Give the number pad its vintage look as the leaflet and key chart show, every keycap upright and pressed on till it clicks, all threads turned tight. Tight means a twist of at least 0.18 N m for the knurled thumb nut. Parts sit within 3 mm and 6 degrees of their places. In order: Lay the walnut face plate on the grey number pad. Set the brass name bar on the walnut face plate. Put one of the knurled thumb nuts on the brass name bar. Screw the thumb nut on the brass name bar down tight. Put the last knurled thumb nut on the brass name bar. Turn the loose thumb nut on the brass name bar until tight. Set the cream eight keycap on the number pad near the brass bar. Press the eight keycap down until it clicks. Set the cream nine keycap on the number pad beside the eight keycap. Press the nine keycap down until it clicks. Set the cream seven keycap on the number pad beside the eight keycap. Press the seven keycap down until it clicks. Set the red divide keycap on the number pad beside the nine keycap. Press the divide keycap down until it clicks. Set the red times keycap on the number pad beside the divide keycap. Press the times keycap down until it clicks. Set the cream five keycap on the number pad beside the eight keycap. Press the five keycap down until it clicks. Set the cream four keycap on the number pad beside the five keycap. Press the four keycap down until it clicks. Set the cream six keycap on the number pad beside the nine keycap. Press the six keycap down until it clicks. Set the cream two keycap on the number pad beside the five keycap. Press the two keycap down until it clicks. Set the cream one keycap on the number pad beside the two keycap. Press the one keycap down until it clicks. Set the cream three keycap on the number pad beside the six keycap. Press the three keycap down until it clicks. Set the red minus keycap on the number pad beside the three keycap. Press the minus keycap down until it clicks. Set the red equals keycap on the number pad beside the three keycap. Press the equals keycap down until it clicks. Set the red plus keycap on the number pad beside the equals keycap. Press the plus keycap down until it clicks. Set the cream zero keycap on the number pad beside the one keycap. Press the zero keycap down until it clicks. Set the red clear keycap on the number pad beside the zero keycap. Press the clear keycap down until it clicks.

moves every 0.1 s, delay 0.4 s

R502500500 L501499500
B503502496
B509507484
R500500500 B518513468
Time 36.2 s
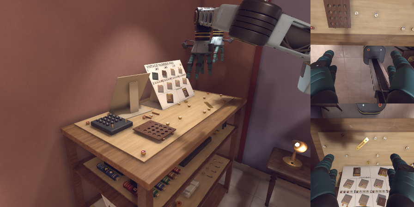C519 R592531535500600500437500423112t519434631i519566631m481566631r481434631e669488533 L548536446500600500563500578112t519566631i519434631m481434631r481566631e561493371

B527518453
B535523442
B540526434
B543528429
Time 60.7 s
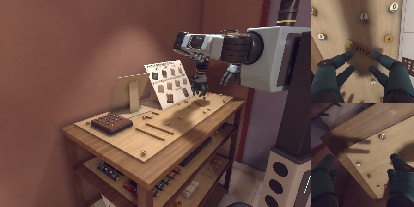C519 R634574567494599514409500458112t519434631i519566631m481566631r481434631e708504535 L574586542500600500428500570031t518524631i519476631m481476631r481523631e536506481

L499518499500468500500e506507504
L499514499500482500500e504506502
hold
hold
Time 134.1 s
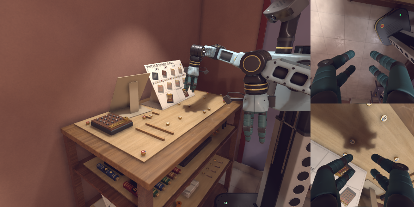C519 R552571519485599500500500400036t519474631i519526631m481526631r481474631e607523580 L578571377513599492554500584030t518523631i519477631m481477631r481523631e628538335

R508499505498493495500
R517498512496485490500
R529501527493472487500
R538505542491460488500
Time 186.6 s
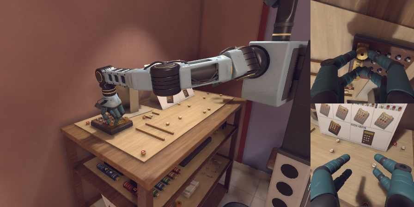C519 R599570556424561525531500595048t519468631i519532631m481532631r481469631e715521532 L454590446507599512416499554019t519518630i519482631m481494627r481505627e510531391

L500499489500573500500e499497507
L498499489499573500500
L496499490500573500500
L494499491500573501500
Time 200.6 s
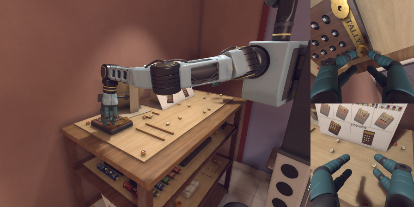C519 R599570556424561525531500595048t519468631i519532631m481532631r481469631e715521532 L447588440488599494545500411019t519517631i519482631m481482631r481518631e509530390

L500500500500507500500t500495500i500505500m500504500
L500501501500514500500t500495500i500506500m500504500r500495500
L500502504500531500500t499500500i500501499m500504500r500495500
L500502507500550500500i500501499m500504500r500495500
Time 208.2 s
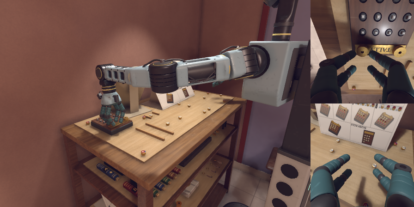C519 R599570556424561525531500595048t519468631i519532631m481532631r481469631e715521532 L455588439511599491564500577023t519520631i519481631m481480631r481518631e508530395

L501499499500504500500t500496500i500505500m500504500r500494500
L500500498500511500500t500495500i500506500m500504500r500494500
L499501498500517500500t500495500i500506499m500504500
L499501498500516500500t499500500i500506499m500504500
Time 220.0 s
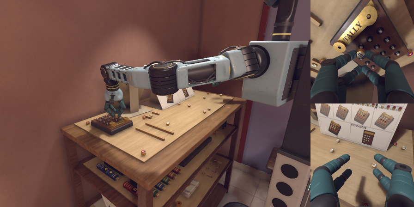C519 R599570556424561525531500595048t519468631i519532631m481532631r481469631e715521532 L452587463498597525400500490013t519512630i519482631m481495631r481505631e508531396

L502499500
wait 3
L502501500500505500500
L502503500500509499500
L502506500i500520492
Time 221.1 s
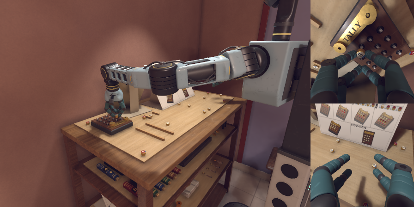C519 R599570556424561525531500595048t519468631i519532631m481532631r481469631e715521532 L452588463500597525400501496013t519512630i519482631m481495631r481505631e508532396

hold
hold
hold
Lt500492497i500515494m500515493r500485492
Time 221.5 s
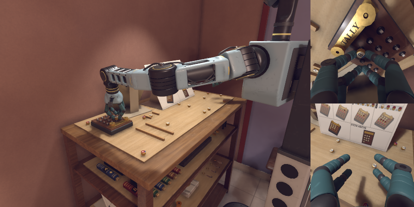C519 R599570556424561525531500595048t519468631i519532631m481532631r481469631e715521532 L452591463501597525400501499013t519512630i519482631m481495631r481505631e508533397

L501498500t500497499i500505498m500505498r500495498
Lt500501500i500499500m500499500r500501500
L501497500t500503500i500497500m500497500r500503500
L501496499t500505500i500495500m500495500r500505500
L501493499t500511500i500490500m500486500r500515500
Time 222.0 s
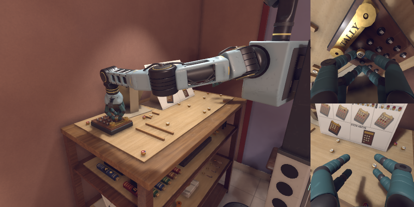C519 R599570556424561525531500595048t519468631i519532631m481532631r481469631e715521532 L452591463501597525400501499013t519512630i519482631m481495631r481505631e508533398

L500489499t500508500i500493500
L498487499t500504500i500498500
L493488500i500504500r500505499
L489492500
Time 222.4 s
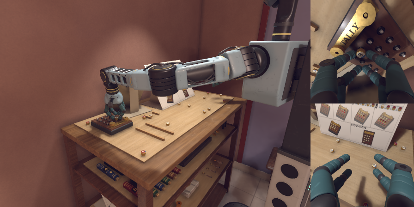C519 R599570556424561525531500595048t519468631i519532631m481532631r481469631e715521532 L452591463501597525400501499019t519515631i519479631m481492631r481508631e508533398

L488496501
L490499500m500499500
L494501500
L497504499
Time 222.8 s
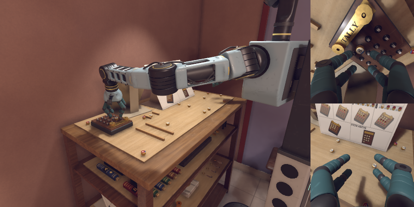C519 R599570556424561525531500595048t519468631i519532631m481532631r481469631e715521532 L451587463501597525400501499032t519522631i519474631m481479631r481521632e508532398

L500511501
L501517501
L501515502
L500512501
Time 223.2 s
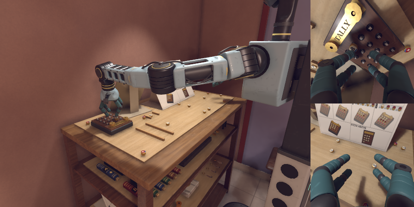C519 R599570556424561525531500595048t519468631i519532631m481532631r481469631e715521532 L447587463501597525400501499028t519522631i519478631m481478631r481522631e507532402

L498497500i500497503
L497483499
L498480498i500495504
Li500498501
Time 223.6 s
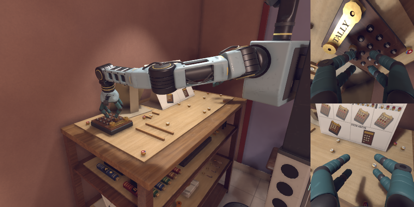C519 R600569556424560525531500595048t519468631i519532631m481532631r481469631e715521532 L448589463501597525400501499025t519522631i519480629m481478631r481522631e507533404

Li500500499
Li500501499
hold
hold
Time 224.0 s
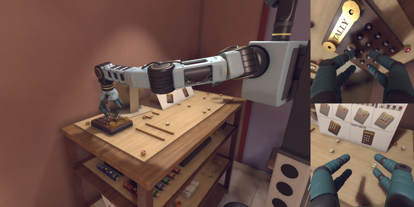C519 R598570556425561524531500595048t519468631i519532631m481532631r481469631e715521532 L446586464501597524400501499028t519522631i519478631m481478631r481522631e507532403

L500500500
L502498500t500507500i500494500m500493499r500507500
L510489502
L521481506500501500500
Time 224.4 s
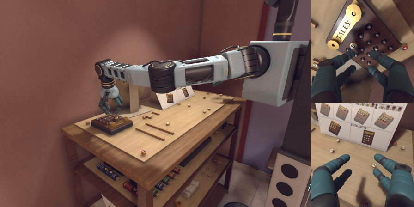C519 R599570556424561525531500595048t519468631i519532631m481532631r481469631e715521532 L447584463500597525400501499028t519522631i519478631m481478631r481522631e507531402

L541478513500503500500m500497500
L560481520500504500500
L574488524500505500500
L582493527500505500500
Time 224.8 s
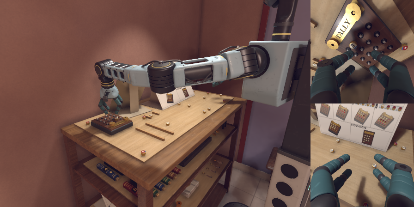C519 R599570556424561525531500595048t519468631i519532631m481532631r481469631e715521532 L447583464501597525400501499036t519527631i519474631m481474631r481526631e507531402

L585498528500506499500
L586500528500506499500
L586503528500506499500
L587504528501506499500
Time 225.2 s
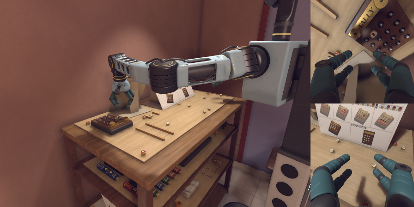C519 R599570556424561525531500595048t519468631i519532631m481532631r481469631e715521532 L463577469500597525400500502041t519529631i519472631m481471631r481529631e509529394

L587505528501506499500
L586505528501506499500e496511527
L586506528500505499500e495511536
L586506528500505499500e497515545
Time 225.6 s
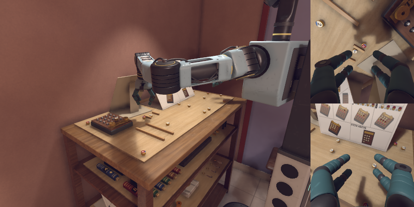C519 R599570556424561525531500595048t519468631i519532631m481532631r481469631e715521532 L487577477501597524400499507041t519529631i519472631m481471631r481529631e509529391

L586508528500505499500e499517551
L585509528501505499500
L585510528501505499500
L584512527501505499500
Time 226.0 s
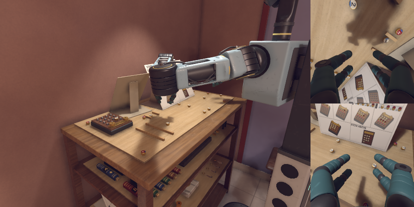C519 R599570556424561525531500595048t519468631i519532631m481532631r481469631e715521532 L518579487502597524401499514041t519529631i519472631m481471631r481529631e508532398

L580515526501505499500
L573518523501505500500
L556521517
L537521511
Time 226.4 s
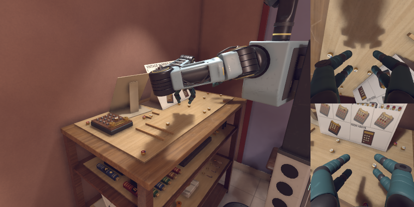C519 R599570556424561525531500595048t519468631i519532631m481532631r481469631e715521532 L546582497504597524402499519041t519529631i519472631m481471631r481529631e509538416

L519516505
L508509501500501499500
hold
hold
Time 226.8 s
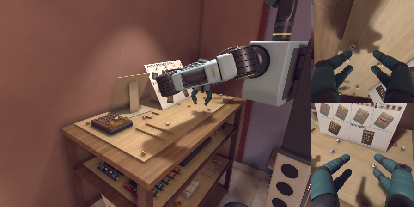C519 R599570556424561525531500595048t519468631i519532631m481532631r481469631e715521532 L570587505505597524403499524041t519529631i519472631m481471631r481529631e516545436

hold
hold
hold
hold
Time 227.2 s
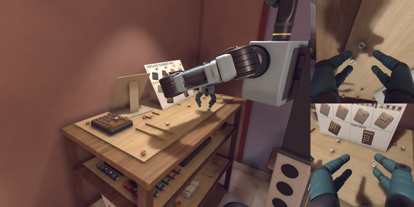C519 R599570556424561525531500595048t519468631i519532631m481532631r481469631e715521532 L575591506506597524403500525041t519529631i519472631m481471631r481529631e519548439

L498500498
hold
hold
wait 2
L500508498501499500500t500496500i500505500m500505500r500495500
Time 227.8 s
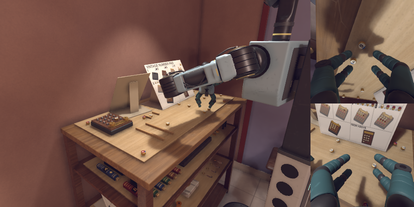C519 R599570556424561525531500595048t519468631i519532631m481532631r481469631e715521532 L575592506506597524403500526041t519529631i519472631m481471631r481529631e519548439

L501516498501498500500
L501521498t500496500i500505500
L501520498500498500500t500496500i500505500m500505500r500495500
L500514498t500496500i500505500m500505500r500495500
Lt500496500i500505500
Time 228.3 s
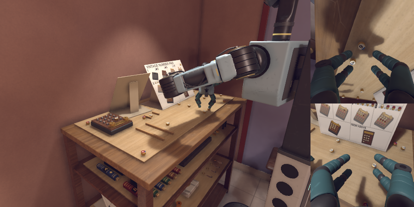C519 R599570556424561525531500595048t519468631i519532631m481532631r481469631e715521532 L575593506506597524403500525038t519527631i519473631m481473631r481527631e518548438

Lt500496500i500505500m500505500r500495500
L500501499t500496500i500505500m500504500r500495500
L500500499t500496500i500505500m500504500
Lt500496500i500505500m500504500r500495500
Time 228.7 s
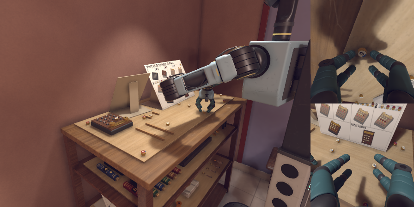C519 R599570556424561525531500595048t519468631i519532631m481532631r481469631e715521532 L575599506506597524403500523027t519522631i519479631m481479631r481521631e519551437

Lt500496500i500505500m500504500r500496500
Lt500501500i500500499m500504500r500496500
Li500500499m500504500r500495500
Lm500504500
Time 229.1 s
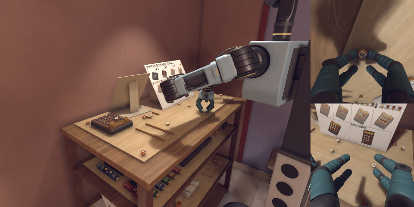C519 R599570556424561525531500595048t519468631i519532631m481532631r481469631e715521532 L575599506506597524403500523017t519518631i519484631m481483631r481517631e519551437

Lm500504500r500495500
Lm500504500r500495500
Lm500504500
Lm500504500r500496500
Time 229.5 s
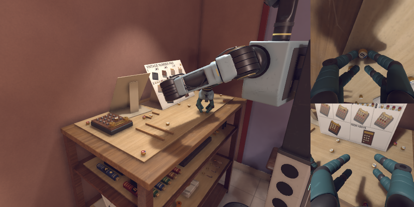C519 R599570556424561525531500595048t519468631i519532631m481532631r481469631e715521532 L575599506506597524403500523018t519519631i519484631m481487631r481512631e519551437

Lt500498500i500504499m500503499r500497499
Lt500492498i500511496m500510495r500490495
Lt500488496i500518493m500516491r500483491
Lt500487495i500518492m500517490r500482490
Li500518492m500517491
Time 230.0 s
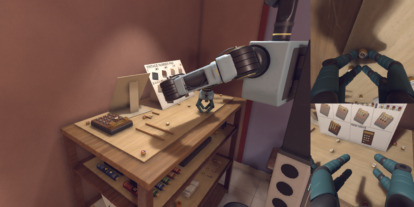C519 R599570556424561525531500595048t519468631i519532631m481532631r481469631e715521532 L575599506506597524403500523018t519519631i519484631m481492631r481507631e519551437

Li500518492
L500498499
L500496499
L497489498
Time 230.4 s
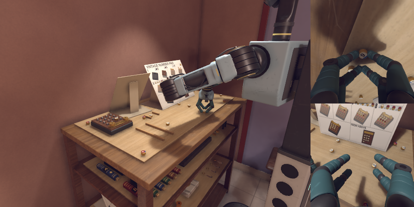C519 R599570556424561525531500595048t519468631i519532631m481532631r481469631e715521532 L575599506506597524403500523014t519517631i519487630m481494630r481505630e519551437

L492480495
L478472490500499500500
L459468483500497500500
L440470476500495500500e474475452
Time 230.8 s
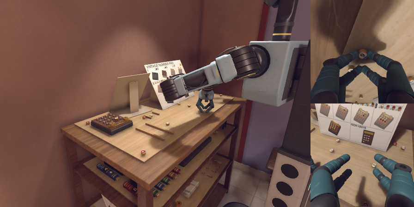C519 R599570556424561525531500595048t519468631i519532631m481532631r481469631e715521532 L575599506506597524403500523013t519516630i519487630m481494630r481505630e519551437

L427476470500494500500
L420483467500494500500
L417489466500494500500
L416492466499494500500
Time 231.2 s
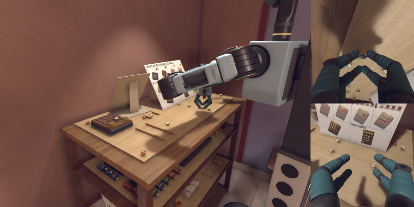C519 R599570556424561525531500595048t519468631i519532631m481532631r481469631e715521532 L571593505505597524403500522013t519516630i519487630m481494630r481505630e516547433

L416495466499493500500
L416496467499493501500
L416497466500494501500
L416498466500494501500
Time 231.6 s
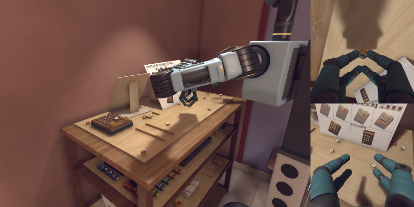C519 R599570556424561525531500595048t519468631i519532631m481532631r481469631e715521532 L544585494504597525401500516013t519516630i519487630m481494630r481505630e509539412

L417498466500494501500
L417499466500494501500
L417499467500494501500
L417500467500494501500
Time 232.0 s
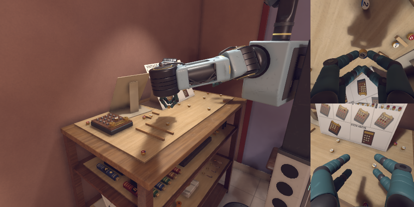C519 R599570556424561525531500595048t519468631i519532631m481532631r481469631e715521532 L520584485503597525400501509013t519516630i519487630m481494630r481505630e509532394

L417500467500494501500
L419501467500494501500
L423503469500494501500e493503521
L435507473500495501500
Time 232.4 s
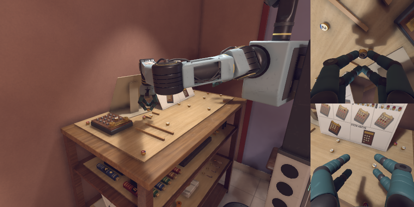C519 R599570556424561525531500595048t519468631i519532631m481532631r481469631e715521532 L489583473501597525400501502013t519516630i519487630m481494630r481505630e511529386

L451510480
L470510488499498502500
L486507494
L496503498499499501500
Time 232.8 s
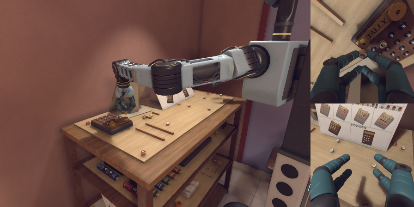C519 R599570556424561525531500595048t519468631i519532631m481532631r481469631e715521532 L462584463500597526400501496013t519516630i519487630m481494630r481505630e510529389

L500501500
hold
hold
L502501500500499501500
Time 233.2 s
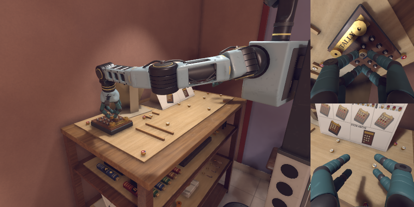C519 R599570556424561525531500595048t519468631i519532631m481532631r481469631e715521532 L448587458499597525400501493013t519516630i519487630m481494630r481505630e508531395

L502502501
L503506500
L502508500
L502509500
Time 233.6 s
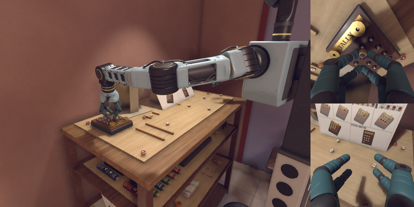C519 R599570556424561525531500595048t519468631i519532631m481532631r481469631e715521532 L448587458498597525400500492013t519516630i519487630m481494630r481505630e508531395

L501508500
L501506500
hold
hold
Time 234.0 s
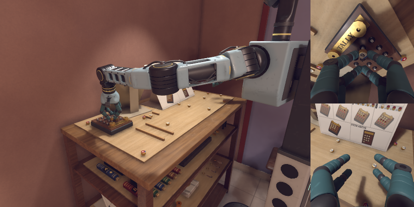C519 R599570556424561525531500595048t519468631i519532631m481532631r481469631e715521532 L448589458498597525400500492013t519516630i519487630m481494630r481505630e509531395

L501503499
hold
hold
L501499499
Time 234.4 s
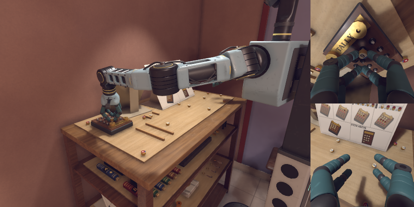C519 R599570556424561525531500595048t519468631i519532631m481532631r481469631e715521532 L448590458497597525400499492013t519516630i519487630m481494630r481505630e509532395

L501496499
L501495499500502500500
L501496499500504500500
L501498499
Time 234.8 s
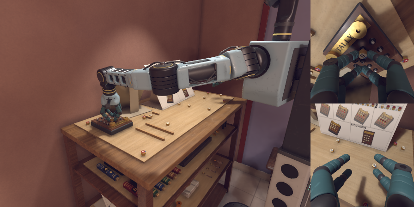C519 R599570556424561525531500595048t519468631i519532631m481532631r481469631e715521532 L448590458497597525400499492013t519516630i519487630m481494630r481505630e509532395

L502501499
L501502499
L501503499
L501503499
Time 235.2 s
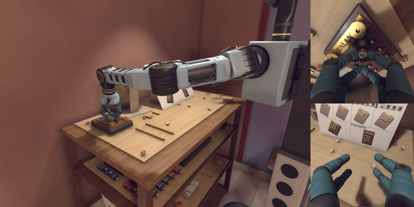C519 R599570556424561525531500595048t519468631i519532631m481532631r481469631e715521532 L448590458498597525400499493013t519516630i519487630m481494630r481505630e508531395

L501504499
hold
L501502500
hold
